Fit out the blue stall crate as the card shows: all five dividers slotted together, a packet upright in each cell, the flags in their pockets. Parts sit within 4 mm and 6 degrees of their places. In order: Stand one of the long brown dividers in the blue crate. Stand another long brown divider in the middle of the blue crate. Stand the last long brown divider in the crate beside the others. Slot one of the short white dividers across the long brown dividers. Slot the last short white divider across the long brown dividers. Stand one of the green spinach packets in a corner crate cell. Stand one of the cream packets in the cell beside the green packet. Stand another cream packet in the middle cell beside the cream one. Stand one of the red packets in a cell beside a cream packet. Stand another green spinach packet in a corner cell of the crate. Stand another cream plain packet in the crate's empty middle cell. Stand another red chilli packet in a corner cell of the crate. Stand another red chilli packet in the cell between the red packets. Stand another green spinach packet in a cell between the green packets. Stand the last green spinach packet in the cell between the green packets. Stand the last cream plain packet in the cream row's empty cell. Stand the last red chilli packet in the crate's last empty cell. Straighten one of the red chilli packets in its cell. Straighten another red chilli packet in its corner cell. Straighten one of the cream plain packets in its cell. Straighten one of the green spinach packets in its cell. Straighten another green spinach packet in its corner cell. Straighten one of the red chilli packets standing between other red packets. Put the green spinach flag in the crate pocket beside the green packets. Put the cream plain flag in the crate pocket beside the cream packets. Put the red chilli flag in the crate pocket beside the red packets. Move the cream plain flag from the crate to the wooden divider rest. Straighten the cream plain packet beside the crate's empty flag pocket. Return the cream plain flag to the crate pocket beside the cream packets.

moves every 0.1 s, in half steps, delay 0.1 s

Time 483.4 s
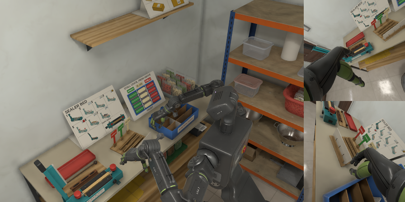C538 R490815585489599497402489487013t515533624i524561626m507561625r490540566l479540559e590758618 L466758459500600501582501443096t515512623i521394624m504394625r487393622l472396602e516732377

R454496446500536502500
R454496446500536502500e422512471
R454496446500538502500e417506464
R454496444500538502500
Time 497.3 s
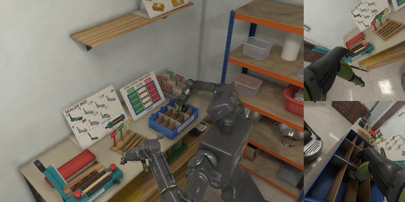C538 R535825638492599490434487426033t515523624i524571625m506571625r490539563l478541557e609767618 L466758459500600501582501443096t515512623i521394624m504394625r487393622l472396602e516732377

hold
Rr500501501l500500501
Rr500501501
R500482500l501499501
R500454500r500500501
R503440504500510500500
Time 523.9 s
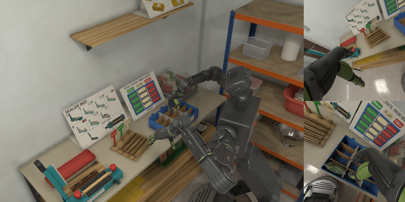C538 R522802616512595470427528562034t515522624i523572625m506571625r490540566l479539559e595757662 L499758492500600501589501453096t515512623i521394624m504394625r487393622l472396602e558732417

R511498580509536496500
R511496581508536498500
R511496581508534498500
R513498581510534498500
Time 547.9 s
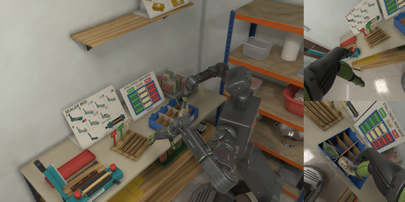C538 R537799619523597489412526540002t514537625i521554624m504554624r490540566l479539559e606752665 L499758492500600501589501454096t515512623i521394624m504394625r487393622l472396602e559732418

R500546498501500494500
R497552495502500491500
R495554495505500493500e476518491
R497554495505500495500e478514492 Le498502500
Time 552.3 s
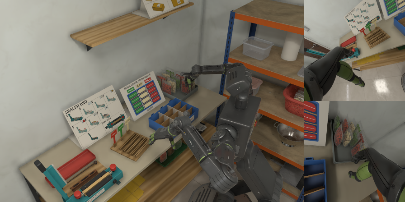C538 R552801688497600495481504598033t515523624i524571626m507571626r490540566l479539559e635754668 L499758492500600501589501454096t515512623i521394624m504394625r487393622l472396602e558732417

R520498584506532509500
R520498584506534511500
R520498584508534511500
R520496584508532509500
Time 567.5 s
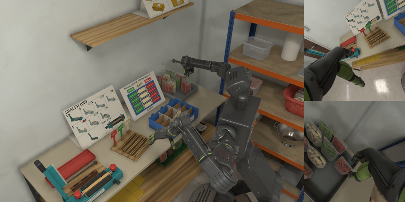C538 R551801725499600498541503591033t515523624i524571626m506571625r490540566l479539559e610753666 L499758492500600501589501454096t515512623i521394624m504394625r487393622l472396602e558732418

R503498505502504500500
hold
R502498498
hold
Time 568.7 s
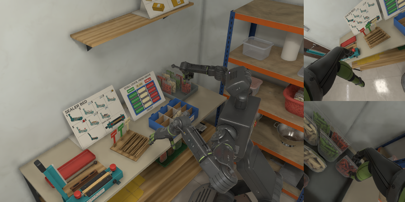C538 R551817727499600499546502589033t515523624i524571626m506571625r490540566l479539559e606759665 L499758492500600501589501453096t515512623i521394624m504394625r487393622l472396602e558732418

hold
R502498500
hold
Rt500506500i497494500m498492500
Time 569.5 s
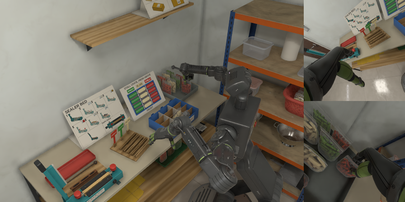C538 R551818727498600499546502589012t515536625i522565627m504562627r490540566l479539559e606760665 L499758492500600501589501454096t515512623i521394624m504394625r487393622l472396602e558733418

Ri499489497
hold
Rt501505499
Ri500496499
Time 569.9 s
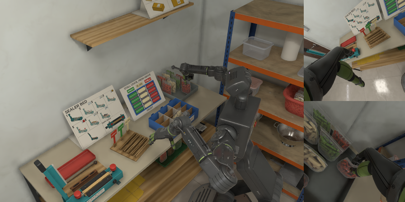C538 R551818727498600499546502589004t515537625i521556625m504554625r490540566l479539559e606760665 L499758492500600501589501454096t515512623i521394624m504394625r487393622l472396602e558733418

hold
hold
hold
hold
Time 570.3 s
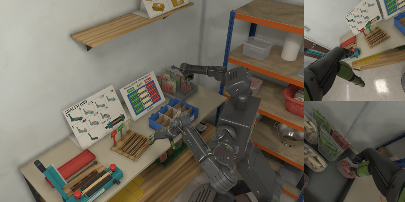C538 R551818727498600499546502589002t515537625i521555625m505554625r490540566l479539559e606760665 L499758492500600501589501454096t515512623i521394624m504394625r487393622l472396602e558733418

R502496498
hold
hold
hold
R502474498
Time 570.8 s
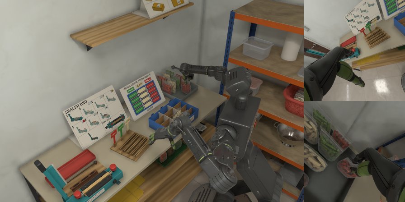C538 R551818727498600499546502589002t515537625i521555625m505554625r490540566l479539559e606759665 L499758492500600501589501454096t515512623i521394624m504394625r487393622l472396602e558733418

R502448498
R501426496
R502416489500496500500
R500432469500482500500
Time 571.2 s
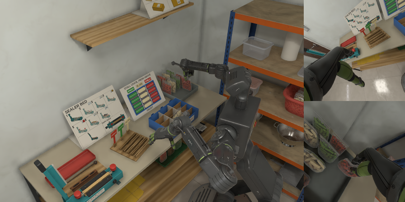C538 R551806727498600499546502589002t515537625i521555625m505554625r490540566l479539559e607756666 L499758492500600501589501454096t515512623i521394624m504394625r487393622l472396602e558733418

R497456447500470500500
R497474439500466500500
R497482437500466500500e548488506
R497486437498466498500
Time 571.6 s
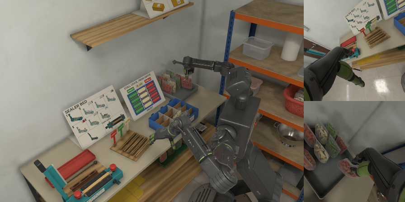C538 R550798716499600499525501597002t515537625i521555625m505554625r490540566l479539559e617752668 L499758492500600501589501453096t515512623i521394624m504394625r487393622l472396602e558733418

R495484438498464498500
R495486438498464500500
R495484438500464500500
R496484440500464500500
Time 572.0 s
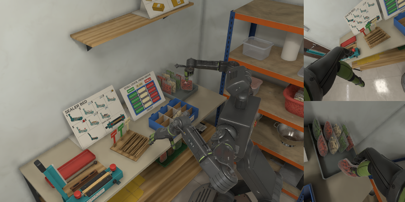C538 R549795702499600499499501600002t515537625i521555625m505554625r490540566l479539559e626751668 L499758492500600501589501454096t515512623i521394624m504394625r487393622l472396602e558732417

R496486440498466500500
R495486438498466500500
R495484438500464500500
R497484439500464498500
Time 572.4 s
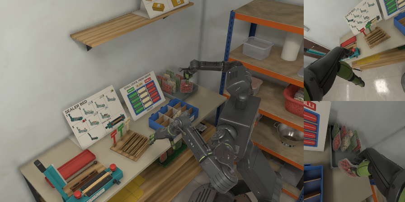C538 R548792688500600499472501596002t515537625i521555625m505554625r490540566l479539559e631751668 L499758492500600501589501454096t515512623i521394624m504394625r487393622l472396602e558732417

R496484440498466498500
R496484440498466500500
R496486440498466500500
R495486438500464500500e510490498
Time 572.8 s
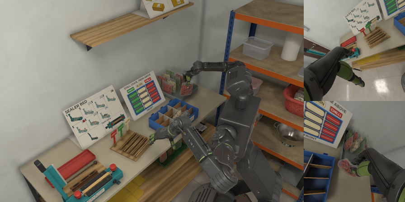C538 R547789675501600499448501585002t515537625i521555625m505554625r490540566l479539559e635751668 L499758492500600501589501454096t515512623i521394624m504394625r487393622l472396602e558732417

R495484438500464500500
R496484440498466500500
R496486440498466500500
R496486440500464500500
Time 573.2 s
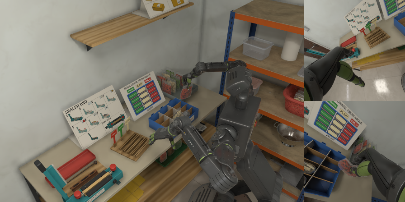C538 R546786661501600499427501568002t515537625i521554625m505554625r490540566l479539559e636749667 L499758492500600501589501454096t515512623i521394624m504394625r487393622l472396602e558732417

R496488440500466500500
R495500446498470500500
R497518456498474498500
R499536474500484498500
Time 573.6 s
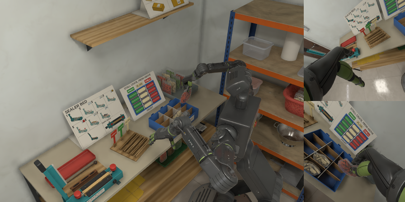C538 R545785649501600499412502548002t515537625i521554625m505554625r490540566l479539559e636749667 L499758492500600501589501454096t515512623i521394624m504394625r487393622l472396602e558732418

R500542492500494500500
R502526500
hold
hold
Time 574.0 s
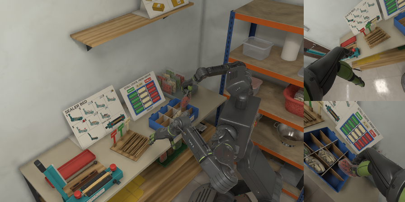C538 R545792647502600499410502544002t515537625i521554625m505554625r490540566l479539559e636751667 L499758492500600501589501453096t515512623i521394624m504394625r487393622l472396602e558732417

R500498500
hold
hold
hold
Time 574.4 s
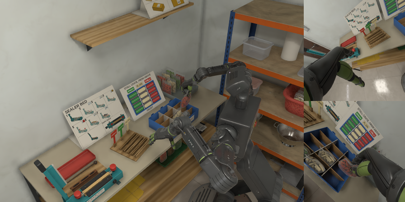C538 R544792647502600499410502544002t515537625i521554625m505554625r490540566l479539559e636751667 L499758492500600501589501454096t515512623i521394624m504394625r487393622l472396602e558732417

hold
hold
R500500502
hold
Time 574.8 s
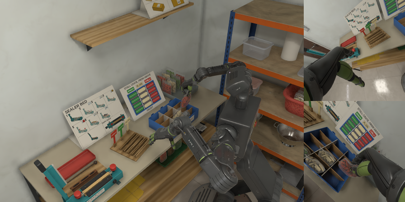C538 R544792647502600499410502544002t515537625i521554625m505554625r490540566l479539559e636751667 L499758492500600501589501454096t515512623i521394624m504394625r487393622l472396602e558732417

hold
hold
R500502498497500496500
R497504496494498493500
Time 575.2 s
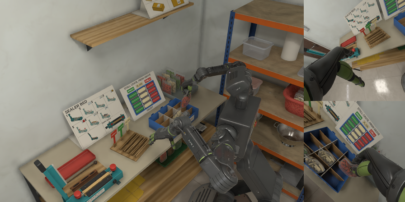C538 R544792647502600499410502544002t515537625i521554625m505554625r490540566l479539559e636752667 L499758492500600501589501454096t515512623i521394624m504394625r487393622l472396602e558732417

R497506496492496491500
R498506498492496489500
R498506498492498489500
R497504496492498491500
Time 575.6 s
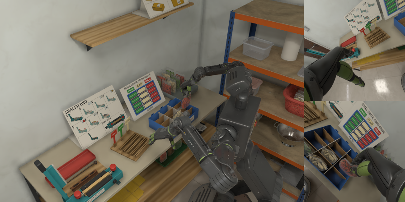C538 R544794646509599493410511541002t515537625i521554625m505554625r490540566l479539559e634751668 L499758492500600501589501454096t515512623i521394624m504394625r487393622l472396602e558732417

R498502498
hold
hold
R502498500
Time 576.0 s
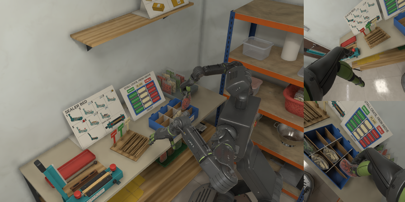C538 R544795646512599490410515540002t515537625i521554625m505554624r490540566l479539559e632751668 L499758492500600501589501454096t515512623i521394624m504394625r487393622l472396602e558732417

hold
hold
hold
hold
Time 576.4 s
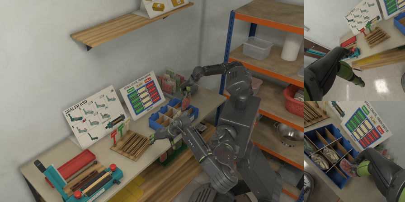C538 R544795646512599490410515540002t515537625i521554625m505554625r490540566l479539559e632751668 L499758492500600501589501454096t515512623i521394624m504394625r487393622l472396602e558732417

hold
hold
R496504501500502498500
R492510502497504496500
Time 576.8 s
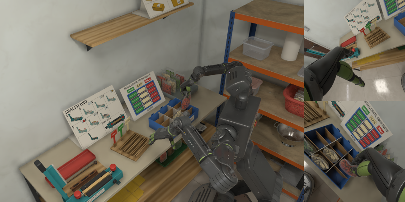C538 R544795646512599490410515540002t515537625i521554625m505554625r490540566l479539559e632751668 L499758492500600501589501454096t515512623i521394624m504394625r487393622l472396602e558732417

R494514501
R498518500498500498500
R500526500497500496500e498502500
R500532502497500495500e496502501
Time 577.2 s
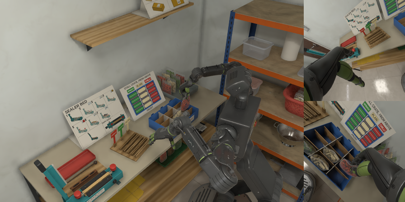C538 R542799646514598488411518541002t515537625i521554625m505554625r490540566l479539559e630752668 L499758492500600501589501454096t515512623i521394624m504394625r487393622l472396602e558732417

R499540504493500495500e498508500
R501552506489500496500
R504558507487500499500
R504558507488500501500
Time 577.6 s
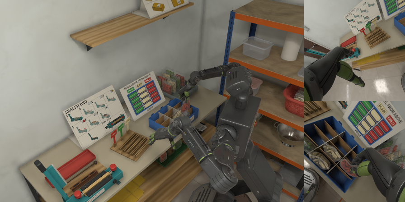C538 R543809646518597482412524540002t515537625i521554625m505554625r490540566l479539559e629754668 L499758492500600501589501454096t515512623i521394624m504394625r487393622l472396602e558732418

R503550505492500502500
R505538503496500503500
R502518502
hold
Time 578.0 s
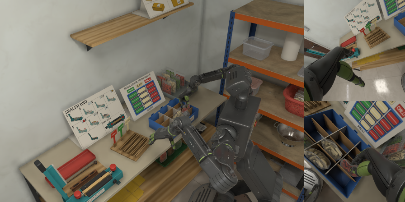C538 R543819647517596476411525539002t515537625i521554625m505554624r490540566l479539559e631758668 L499758492500600501589501454096t515512623i521394624m504394625r487393622l472396602e558732418

hold
R502500500
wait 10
Rt500501499i500499499m500499499
R500498500t500487499i503515500m502515501
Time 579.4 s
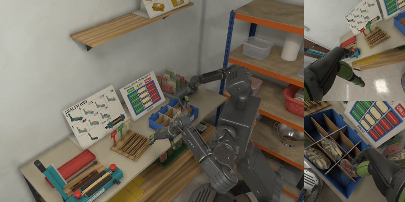C538 R543819647516596477411525539002t515537625i521554625m505554624r490540566l479539559e631758668 L499758492500600501589501454096t515512623i521394624m504394625r487393622l472396602e558732418

Rt500481498i504522499m503522500
Ri503518500m503518501
R500494500t500494500i500506500m501505500
R500472500t500501501i499499501m499498501
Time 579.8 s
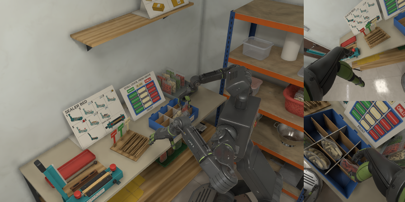C538 R543819647516596477411525539039t515520623i525574624m507574625r490540566l479539559e631758668 L499758492500600501589501454096t515512623i521394624m504394625r487393622l472396602e558732418

R502446502i499497501m499497500
R506424507500504502500
R511412514498510502500
R521414532499518504500
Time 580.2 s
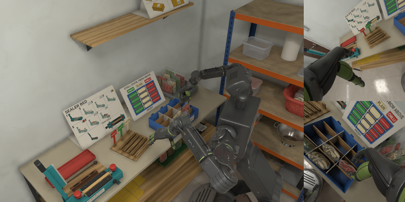C538 R544806649515596477412524541034t515522625i524571626m506571625r490540566l479539559e633756668 L499758492500600501589501454096t515512623i521394624m504394625r487393622l472396602e558732418

R531424551499526506500
R537432560499530506500
R540434563499532506500
R539434561500532508500
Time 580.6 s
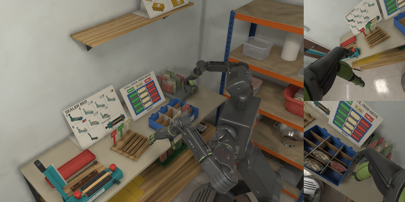C538 R550790659505596474421520558033t515522625i524571626m506571625r490540566l479539559e641752667 L499758492500600501589501454096t515512623i521394624m504394625r487393622l472396602e558732418

R537434560502532508500
R537434560501532506500
R535434560499530506500
R535436560499530506500
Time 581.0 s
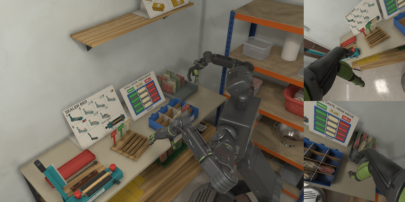C538 R558775673493596474436515575033t515522625i524571626m506571625r490540566l479539559e649751665 L499758492500600501589501454096t515512623i521394624m504394625r487393622l472396602e558732418

R534442556501530506500
R531452549501526506500
R524462538501520506500
R513478522500512502500
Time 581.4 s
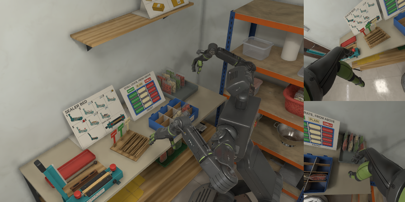C538 R565764685483596477452513587033t515522625i524571626m506571625r490540566l479539559e652750664 L499758492500600501589501454096t515512623i521394624m504394625r487393622l472396602e558732418

hold
hold
hold
hold
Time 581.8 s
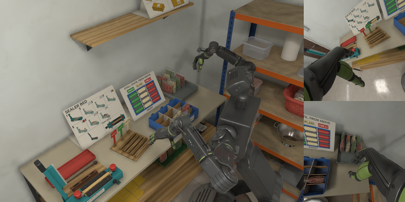C538 R566762686482596478455512589033t515522625i524571626m506571625r490540566l479539559e652750664 L499758492500600501589501454096t515512623i521394624m504394625r487393622l472396602e558732418

hold
R500500498
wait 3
B500500504
B500500516
B500499533
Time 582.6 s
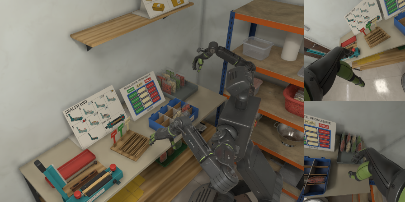C538 R564762686482596477454512588033t515522625i524571626m506571625r490540566l479539559e651750664 L500758491500600501589501454096t515512623i521394624m504394625r487393622l472396602e559732417

B501499548
B501499559
B501498564
B501498564
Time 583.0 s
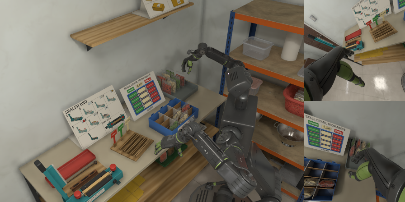C538 R542762678486596475441512580033t515522625i524571626m506571625r490540566l479539559e634750669 L508758475500600501595501469096t515512623i521394624m504394625r487393622l472396602e575732412

R500498500 B501499559
B500499550
B500499536
B500500518
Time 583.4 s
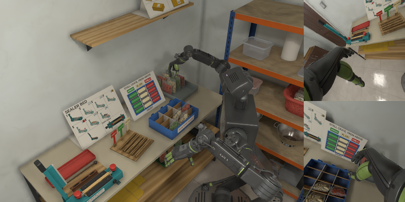C538 R519762665491596473429512569033t515522625i524571626m506571625r490540566l479539559e609750672 L519758460499600501599501485096t515512623i521394624m504394625r487393622l472396602e598732409

hold
hold
hold
hold
R505510522502510500500
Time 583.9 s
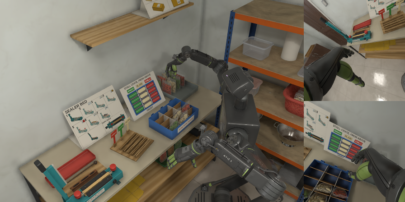C538 R517762663491596473428512568033t515522625i524571626m506571625r490540566l479539559e605750672 L521758458499600501599501487096t515512623i521394624m504394625r487393622l472396602e602732408

R509520545502520500500
R511528561504528501500
R512532569506532501500
R513534573504534501500
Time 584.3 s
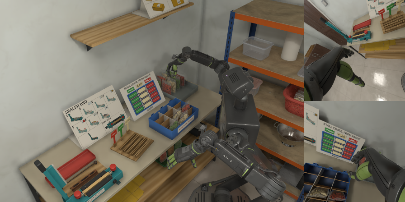C538 R518766672487596476437511577033t515522625i524571626m506571625r490540566l479539559e608751672 L521758458499600501599501487096t515512623i521394624m504394625r487393622l472396602e602732408

R513534573504534501500
R513534573506534499500
R513534571506534499500
R513534571506534501500
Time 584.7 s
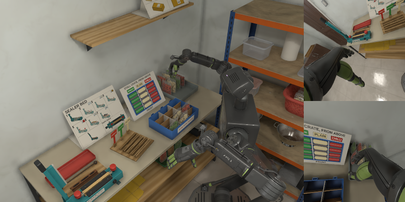C538 R521774688482597483459508591033t515522625i524571626m506571625r490540566l479539559e612753672 L521758458499600501599501487096t515512623i521394624m504394625r487393622l472396602e602732408

R513534573506534501500
R513534573506534501500
R513534571506534501500
R513532571506534501500
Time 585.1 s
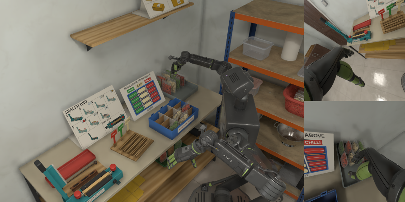C538 R524782705479597492484504599033t515522625i524571626m506571625r490540566l479539559e612753672 L521758458499600501599501487096t515512623i521394624m504394625r487393622l472396602e602732408

R513532571506534499500
R510534569506534499500
R511534571506534501500
R511532571506532501500
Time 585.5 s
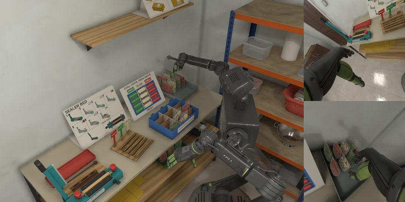C538 R527790721478598501510501600033t515522625i524571626m506571625r490540566l479539559e607754672 L521758458499600501599501487096t515512623i521394624m504394625r487393622l472396602e602732408

R512532569506532501500
R511530563506532501500e456500495 Le498500500
R510526557504528499500
R506520546504522501500
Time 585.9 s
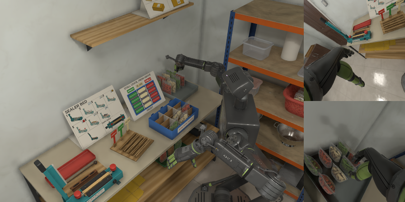C538 R530798737479597510534498594033t515522625i524571626m506571625r490540566l479539559e599755671 L521758458499600500599501487096t515512623i521394624m504394625r487393622l472396602e602732408

R505520534504516501500
R504510518504510499500
hold
hold
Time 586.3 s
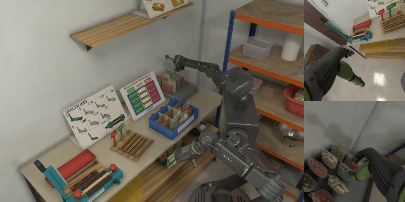C538 R531802746481597515546496589033t515522625i524571626m506571625r490540566l479539559e591756670 L521758458499600500599501487096t515512623i521394624m504394625r487393622l472396602e602732408

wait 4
R500496498
hold
R498496498
hold
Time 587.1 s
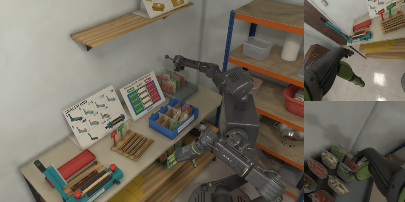C538 R531802746481597515546495589033t515522625i524571626m506571625r490540566l479539559e591756670 L521758458499600500599501487096t515512623i521394624m504394625r487393622l472396602e602732408

hold
hold
R500518498498498500500
R500540498
R500552498500498500500
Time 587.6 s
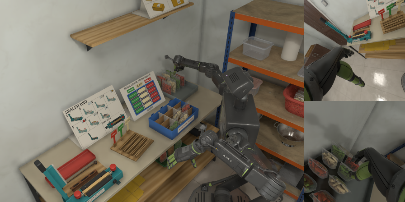C538 R530804746481597514545496589033t515522625i524571626m506571625r490540566l479539559e591757670 L521758458499600501599501487096t515512623i521394624m504394625r487393622l472396602e602732408

R498554498
R500546500
R502534500
R502518498
